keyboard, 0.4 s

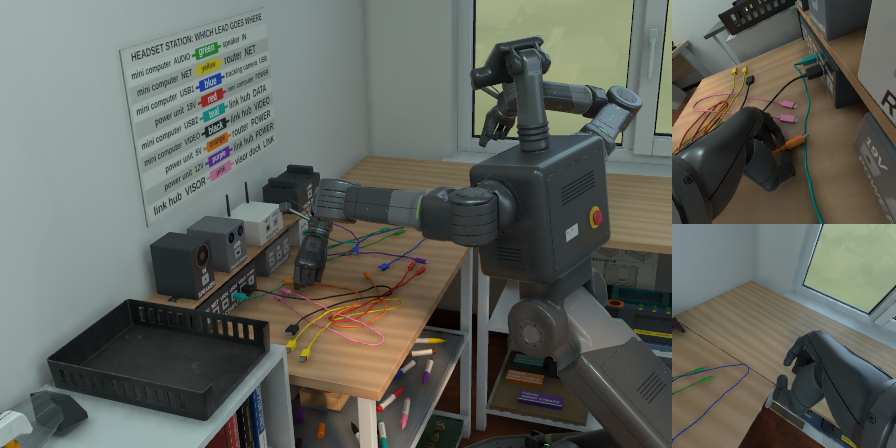R 361 639 2068, -40 91 8, 20 0 98, 6, tips 17 32 107, 18 62 108, 7 43 74, -10 40 66, -21 39 60. L -146 911 1808, -25 97 4, 15 0 99, 6, tips 18 -32 106, 18 -62 108, 6 -43 74, -10 -40 66, -22 -39 60. Base. Camera 907, -2 38 92, 100 6 0

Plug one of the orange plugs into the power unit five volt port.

L> x6 thumb 0 -5 0 index 1 5 0
